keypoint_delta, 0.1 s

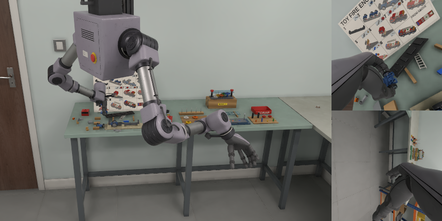R 336 743 1170, 18 76 -62, 75 30 59, 96, tips 15 -12 123, 26 105 124, 5 106 125, -16 106 122, -40 102 103. L -396 862 2004, 0 100 0, 14 0 -99, 43, tips 14 -17 124, 23 -74 125, 5 -74 125, -12 -43 56, -28 -39 51. Base. Camera 934, 1 39 92, 100 -2 0

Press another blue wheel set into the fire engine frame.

R501500500 L560499469497500514501500485t502483497i499509498m500509498r500500500l500500500 B500500500
